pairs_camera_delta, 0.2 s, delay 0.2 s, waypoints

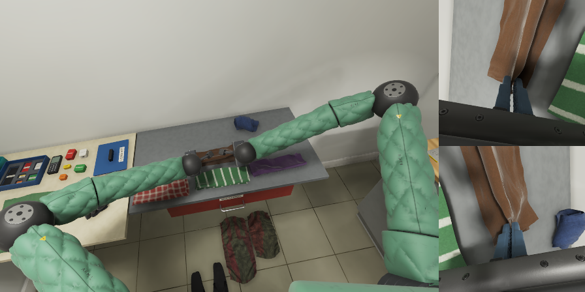R 80 37 1094, -11 4 99, -17 -99 2, 3. L -118 79 1077, -3 3 100, 25 97 -2, 7. Base. Camera 1645, -7 -65 -75

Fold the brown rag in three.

R: position x=+0 y=+6 z=+3 rotation rx=+0.2 ry=-0.1 rz=+0.1 grip=-2 | L: position x=+0 y=+6 z=+3 rotation rx=+0.2 ry=+0.0 rz=+0.1 grip=-3 | base forward=+0 left=+0 turn_left=+0.0
